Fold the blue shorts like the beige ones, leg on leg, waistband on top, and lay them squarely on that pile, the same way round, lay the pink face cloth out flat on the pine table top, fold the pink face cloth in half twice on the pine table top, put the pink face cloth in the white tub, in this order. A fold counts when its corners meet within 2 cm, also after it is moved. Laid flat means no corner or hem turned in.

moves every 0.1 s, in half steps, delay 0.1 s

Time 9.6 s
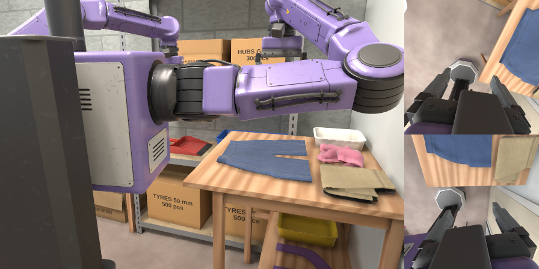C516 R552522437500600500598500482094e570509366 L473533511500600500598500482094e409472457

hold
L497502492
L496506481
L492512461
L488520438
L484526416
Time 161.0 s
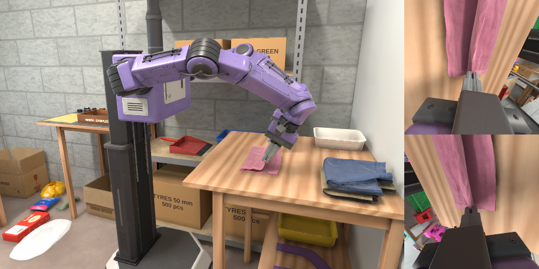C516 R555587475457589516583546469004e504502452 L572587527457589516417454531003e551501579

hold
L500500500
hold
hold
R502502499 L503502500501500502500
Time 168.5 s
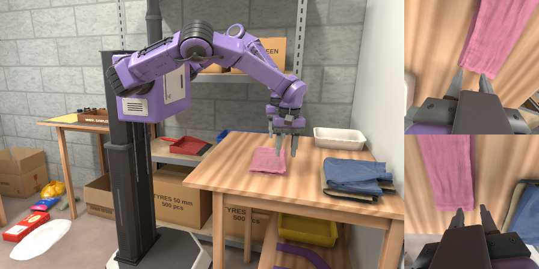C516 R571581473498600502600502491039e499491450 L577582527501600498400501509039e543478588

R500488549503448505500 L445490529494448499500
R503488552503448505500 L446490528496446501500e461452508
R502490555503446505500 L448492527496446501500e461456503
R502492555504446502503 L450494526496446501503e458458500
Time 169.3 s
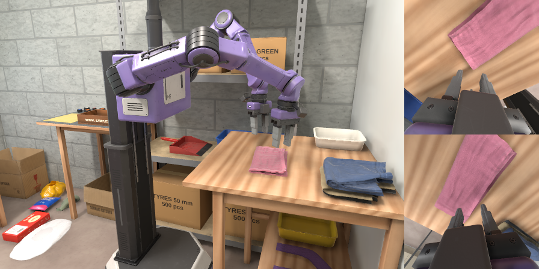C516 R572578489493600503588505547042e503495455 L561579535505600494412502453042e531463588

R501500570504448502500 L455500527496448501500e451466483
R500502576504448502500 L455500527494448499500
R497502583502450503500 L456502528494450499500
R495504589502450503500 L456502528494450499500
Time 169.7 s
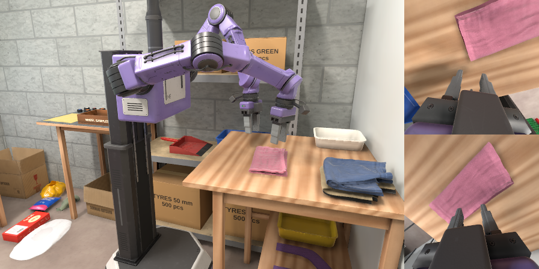C516 R572578499490600503572505569042e506497460 L554579539508599493428501430042e523457586

R494506595502450503500 L458502530496450501500
R493506598504450502500 L459502529497450500500
R492506599504450502500 L462504527497450500500
R489506596505450504500 L466504524496450498500
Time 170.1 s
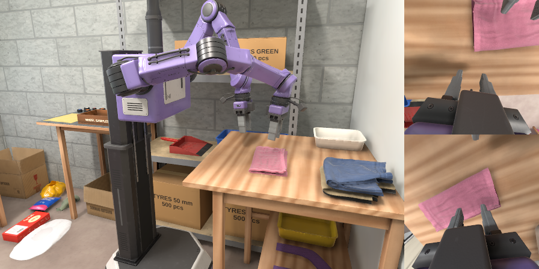C516 R571578513488599501551505586042e509500469 L548579543510599493450499414042e515453583

R487506592504454502500e513530560 L472504522496454498500
R485506586504458502500 L476504522494458499500
R484506582503472500500 L481504518497470500500
R483506576 L484504516
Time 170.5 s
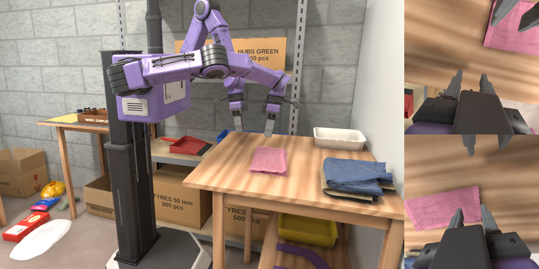C516 R569579527486599500527504596042e511505479 L543580547513599494473497404042e508451579

R481508567 L486504515
R480506558500498500500 L488504511
R480506548 L491504509
R483506539 L495504506
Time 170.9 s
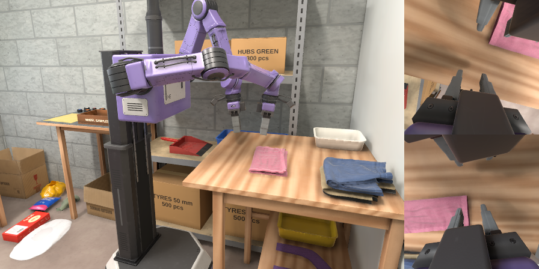C516 R566580538486599499520504598042e511506486 L540580549513599494480497402042e506451578

R486504529
R491502521 L500502503
hold
hold
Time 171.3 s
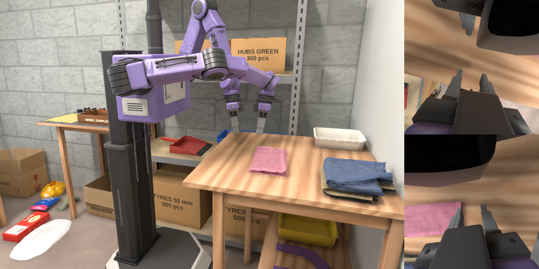C516 R564581544486599499520504598042e511506489 L540581550513599494480497402042e506451578

hold
hold
B501500499
B510500495
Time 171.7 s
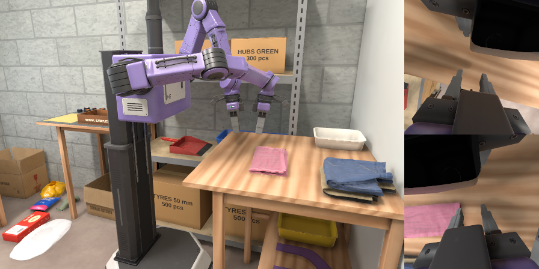C516 R563581545486599499520504598042e511506490 L540581550513599494480497402042e506451578

L500500500 B524500487
B540499479
B548499474
R507506493 B548499475
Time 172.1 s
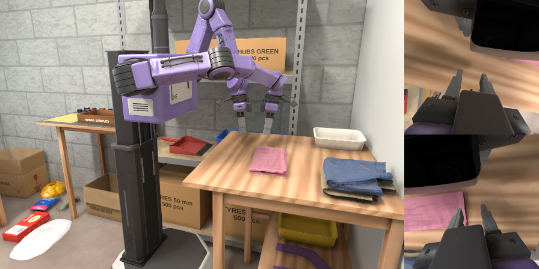C516 R573581536486599499524504597042e517506484 L550581542514599493476497403042e515451573

B539499480
R493496505 B523500488
R490494507
hold
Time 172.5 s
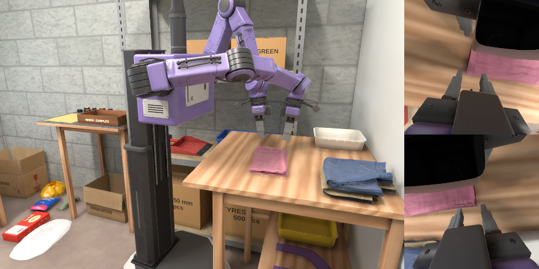C516 R587582523485599501529503596042e529506474 L564582531512599493471497404042e532451563

hold
hold
hold
hold
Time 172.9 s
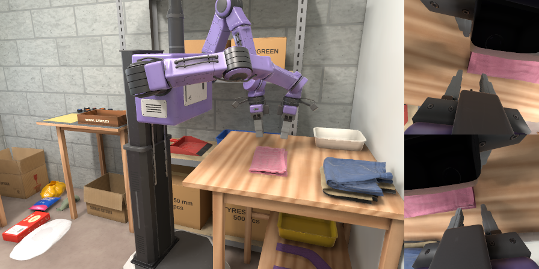C516 R585581525486599500529504596042e529506474 L562581532513599493472497404042e531451563

hold
hold
R498506501 L500506500
R500516500498500501500 L502516499498500501500
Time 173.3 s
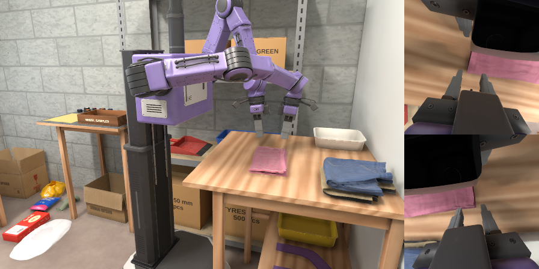C516 R585581525486599500529504596042e529506474 L562581532513599493472497404042e531451563

R500528500494500502500 L503528500494500502500
R498538501492500503500 L501538502491500504500
R497544502490500502500e505546521 L502544503488500504500
R497548502488500504500e506566515 L501548502488500504500
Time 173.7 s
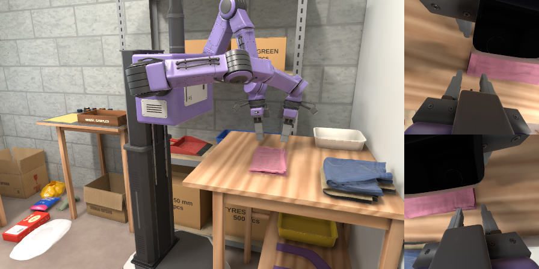C516 R585585525485599498529507596042e529508476 L563585532512599490472494404042e535453561

R497546500e501576509 L500546500490500502500e536522489
R499542498494500502500e499570506 L499544498e538530478
R499536498496500501500e498556504 L500536500e529526475
R499530498e497542502 L500530500e523522474
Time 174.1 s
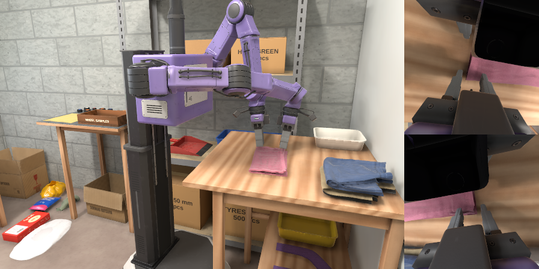C516 R585592525483598493528511595042e529519478 L563592532510598485472488405042e542457559

R499524498e497530502 L500522500e515516480
R500516500e498522501 L500516500e508512487
R500508500 Le504506492
hold
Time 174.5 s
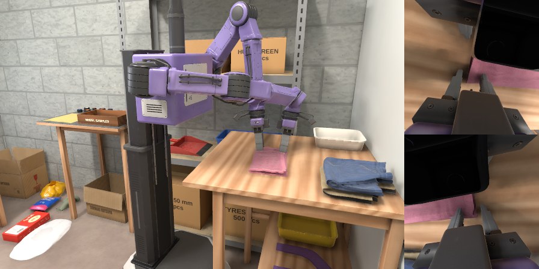C516 R585596524483598492528512595042e529524479 L563596532510598485472488405042e545460556

hold
hold
hold
L498502497497500502500
R500500500500500500493 L498502494494500502493
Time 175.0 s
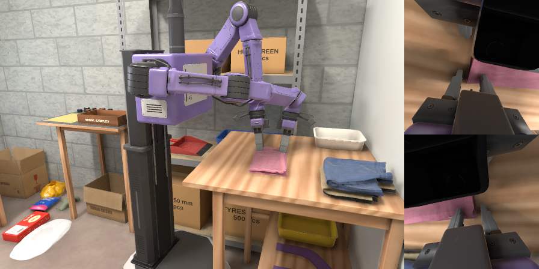C516 R585596524483598492528512595042e529525479 L563596532510598485472488405042e545460556

L496502491492500503500
R500500500500500500492 L496502491490500502494
L496502488490500502500
L498502490488500504500
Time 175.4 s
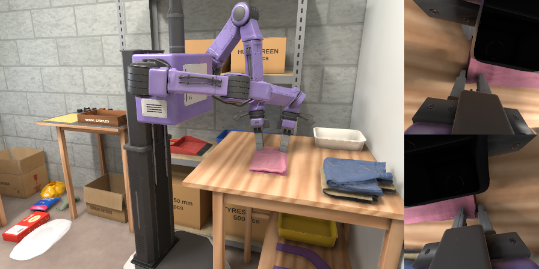C516 R585596525483598492528513595029e529525479 L563596531509598481472485405029e547461558

Re499510498
Re498518497
R500502497500500500493 L498504494496500501493
R500502493e499520496 L498504490496500501500
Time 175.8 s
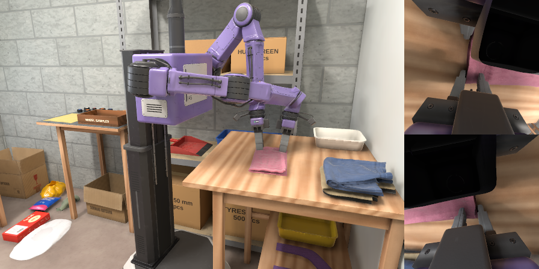C516 R585596525483598492528513595029e529526479 L562596530508597477472480406030e550461561

R499500491498500501494 L498502490496500501494
R498500490 L496502488
R498500490498500501500 L496500488
R498500490
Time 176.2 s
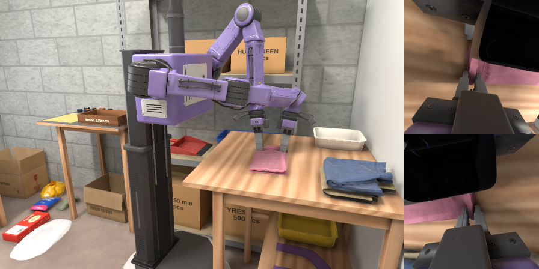C516 R585596524483598491528513595016e528528478 L562596529508597475472478407017e551461561

L497500492498500501500
hold
R500500500500500500492 L499500498498500501492
R500500500500500500492 L500500500500500500492
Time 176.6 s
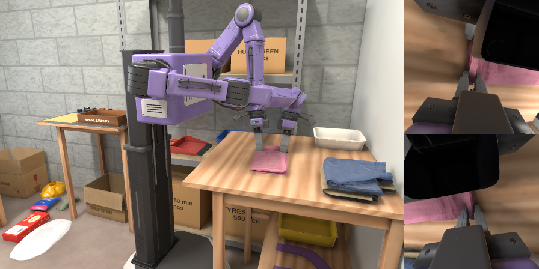C516 R584596523483598491528514595016e528528476 L562596528507596475472478407017e551462561

R500500500500500500493 L500500500500500500494
L500500500500500500494
L500500500500500500495
L501500502500500500495
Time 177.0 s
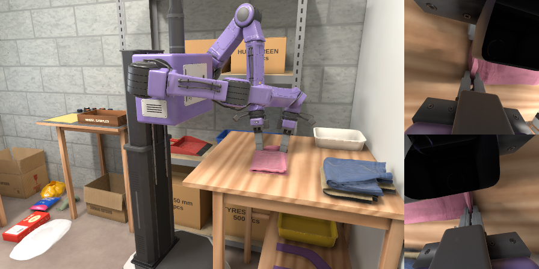C516 R584596523483598491528514595007e528528476 L562596528507596474472477407010e551462561

L500500500500500500495
hold
hold
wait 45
Le507502507
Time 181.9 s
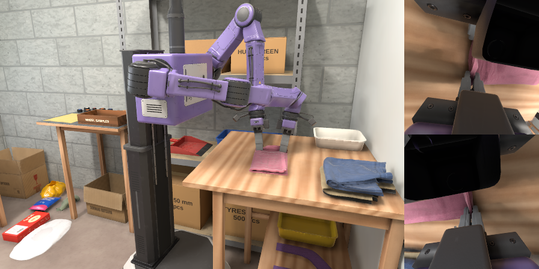C516 R584596523483598491528514595007e528528477 L562596528507596474472477407010e551462562

Le511504512
Le514504517
Le514504517
Le514506517
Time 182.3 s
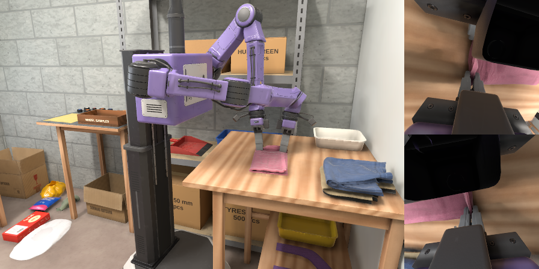C516 R584596523483598491528514595007e528528477 L562596528507596474472477407010e552462563

Le514506517
Le514506520
Le516508523
Le518508526
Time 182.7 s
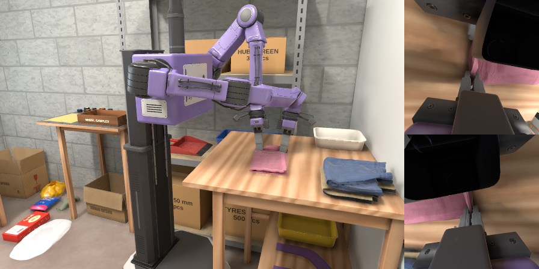C516 R584596523483598491528514595007e528528476 L562596528507596474472477407010e555463567

Le525512532
Le529516538
Le536522551
Le543530565
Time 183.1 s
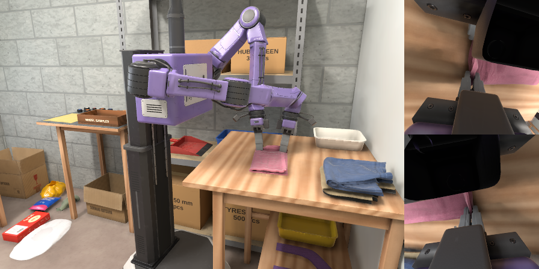C516 R584596523483598491528514595007e528528476 L562596528507596474472477407010e558464571

Le552544584
Le558560599
Le560576609
Le556590614
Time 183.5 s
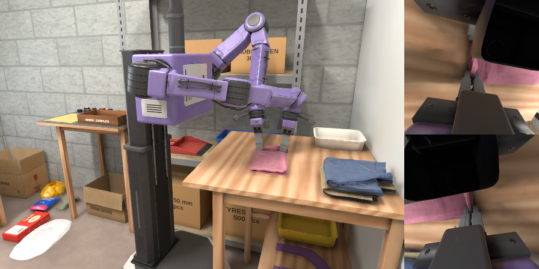C516 R584596523483598491528514595007e528528476 L562596528507596474472477407010e565470582

Le545594605
R499498498502500499500 L500496500502500499500e528568571
R498490494503500498500 L498490497506500498500e512532528
R496482491508500497500 L496482491510500498500
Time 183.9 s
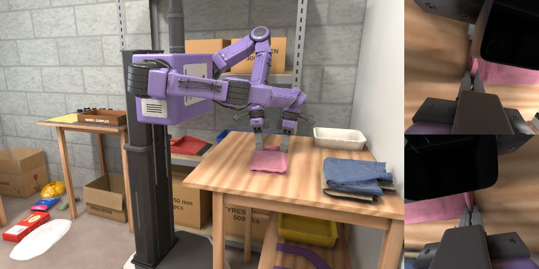C516 R584596523483598491528514595007e528528476 L562596528507596474472477407010e572483599

R493474483510500498500 L493472480512500496500
R490464475515500497500 L492462474514500495500
R490458468517500496500 L490456468515500494500
R488452462517500496500 L489450464515500494500
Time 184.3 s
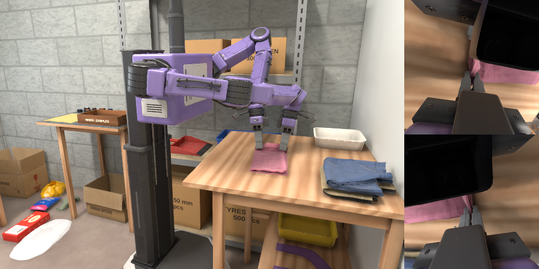C516 R583593521484599496528509595007e529526469 L561592526509598480472483406010e572481596

R486452456514500495500 L486448459517500496500
R485452452514500495500e479490415 L486448456517500496500
R484454450517500496500 L485452454517500496500
R483460448518500495500 L484456453517500496500
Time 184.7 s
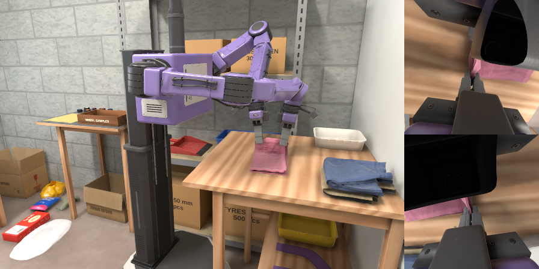C516 R582585514487599504529500596007e527523456 L559584520512599488471492405010e570476588

R482464447519500496500 L483458448518500495500
R481470445521500495500 L484464446520500493500
R481478442523500494500 L481472442523500494500
R481486442523500494500 L481480442523500494500
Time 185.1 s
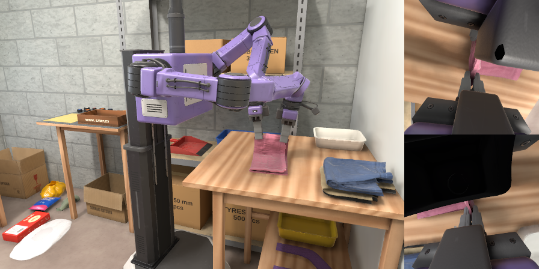C516 R579579506490599514528490595007e522523443 L557578512514599498471502404010e567472578

R481492442523500494500e447524425 L480486441523500494500
R481498442524500493500e443534430 L480494441523500494500
R482506444524500493500 L480502443524500493500
R484514446524500493500 L480508443523500491500
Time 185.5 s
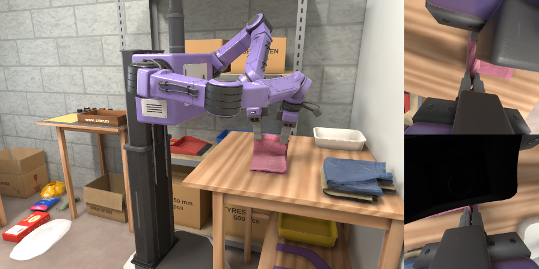C516 R576577497494596526528477593007e515526430 L554575503518598510472515405010e563472563

R484520446523500494500 L481516445523500491500
R483526448523500494500 L482522447521500492500
R484530450523500494500 L485526447520500493500
R485538452520500493500 L484532450520500493500
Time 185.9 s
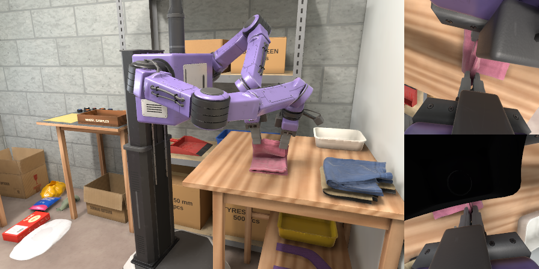C516 R574580489497592538527464589007e505532422 L552577494522595523473528408010e557476548

R486540456520500493500e447544474 L484534450518500495500
R487538460518500495500 L484534457517500496500e474560435
R489534466514500495500 L486530463514500495500e484560450
R493526476510500498500 L492522474510500498500e495552465
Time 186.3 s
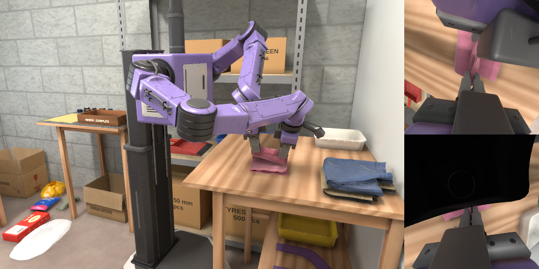C516 R572586482500588548525454585007e497538417 L549582487524591532474538411010e551483536

R496518483508500497500 L495516482508500497500e497540475
R499510491
L497506495
hold
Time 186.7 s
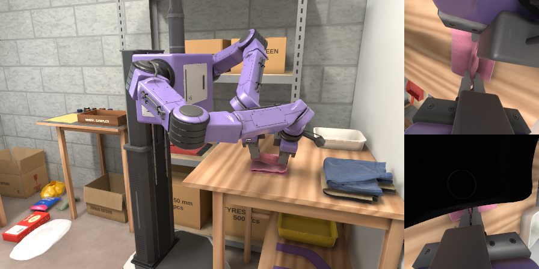C516 R571589478501585552525449582007e493541415 L548585483526589537475543414010e551490531

hold
hold
Le506506501
R500500500 Le523522508
Le543546516
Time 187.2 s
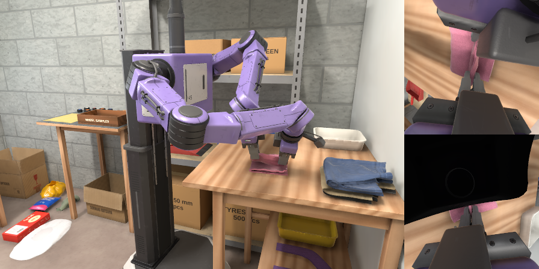C516 R571589478501585553524449582007e493541415 L548586483526589537475544414010e551491531

Le554564521
Le555576522
Le549582521
Le542582522
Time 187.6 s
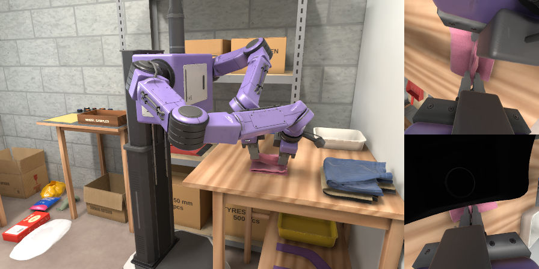C516 R571589478501585553524449582007e493541415 L548585483526589537474543414010e558499533

Le535582522
L501500502e527584518
L500502500e517572510
R499500496498500501500 L499504498502500499500e504550502
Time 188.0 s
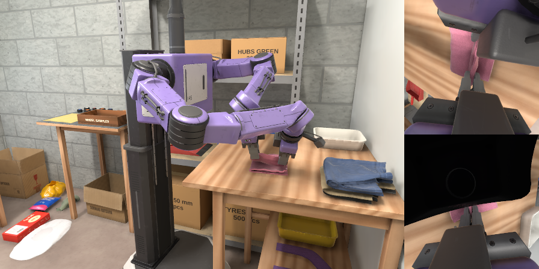C516 R571589478501585553524449582007e493541415 L548585483526589537474543414010e564512537

R499502491e500502500 L498510494503500498500e493530493
R497502485496500501500e499494498 L496516491506500498500
R496506483496500501500 L495522486506500498500
R496510483496500501500 L494526487506500498500
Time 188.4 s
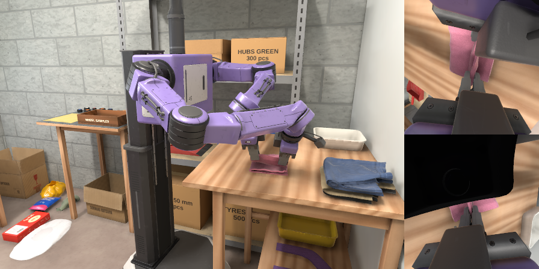C516 R570590477501585552525449583007e493541415 L548586482526588539475545414010e564518537

R497512485 L496526488
R498512487498500501500 L497522492503500498500
R499510491 L498516494
hold
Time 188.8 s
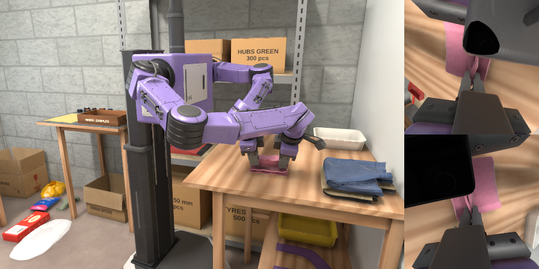C516 R570591475501586550525451584007e492540415 L547590480527587541475548416010e561520533

hold
hold
hold
R500500500500500500510 L500500500501500502510
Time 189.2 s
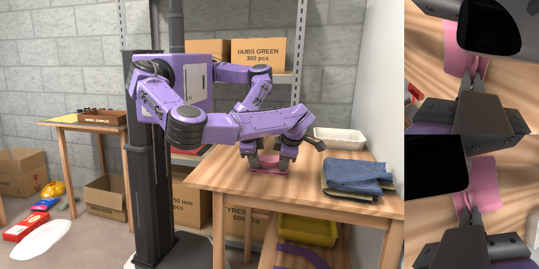C516 R570592474500586550525451584007e492541415 L547592480528587542476548416010e560521533

L500500500501500502507
hold
hold
hold
hold
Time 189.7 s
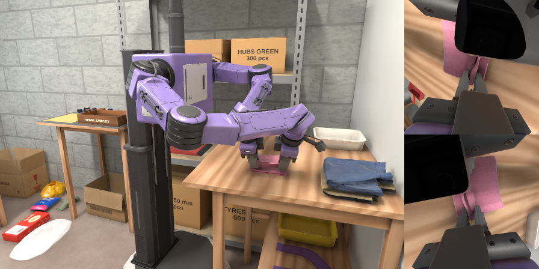C516 R570592474500586550525451584017e492541415 L547592480527587542475548416017e560521533

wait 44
R499496498498500501503 L499496498498500501503
R497490492494500502500 L497490492496500501500
R495484486490500502510 L495484486490500502512
R495484482483500504500 L495484482483500504500
